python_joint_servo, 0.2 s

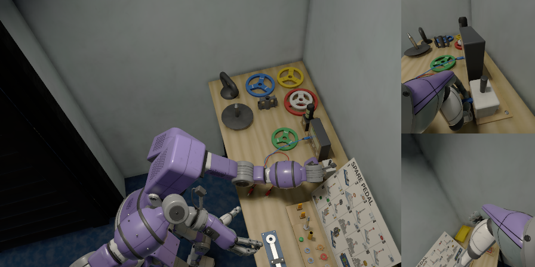R joints 36 145 39 116 119 -62 126, 380 -130 1465, 58 53 -62, 63 -77 -7, 96, tips 15 -12 123, 21 106 124, 4 106 125, -13 107 122. L joints 64 9 2 57 -29 -94 121, 606 396 891, 44 9 -90, 53 -83 17, 0, tips 14 -36 106, 19 -56 108, 6 -44 63, -10 -43 56. Torso joints 478. Base. Camera 484 -520 2575, -23 51 -83, 96 24 -13
right.servo_j([0.621, 2.535, 0.685, 2.029, 2.073, -1.088, 2.196])
right.gripper.move(0.096)
right.move_thumb(0.015, -0.012, 0.123)
right.move_index(0.021, 0.106, 0.124)
right.move_middle(0.004, 0.106, 0.125)
right.move_ring(-0.013, 0.107, 0.122)
left.servo_j([1.115, 0.163, 0.043, 1.000, -0.513, -1.639, 2.105])
left.gripper.move(0.000)
left.move_thumb(0.014, -0.036, 0.106)
left.move_index(0.019, -0.056, 0.108)
left.move_middle(0.006, -0.044, 0.063)
left.move_ring(-0.010, -0.043, 0.056)
torso.move(0.478)
base.move(0.000, 0.000, 0.000)

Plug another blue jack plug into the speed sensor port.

right.servo_j([0.617, 2.537, 0.684, 2.028, 2.072, -1.085, 2.197])
left.servo_j([1.122, 0.165, 0.045, 0.991, -0.514, -1.635, 2.102])
left.move_thumb(0.021, -0.059, 0.091)
left.move_index(0.024, -0.034, 0.091)
left.move_middle(0.006, -0.045, 0.063)
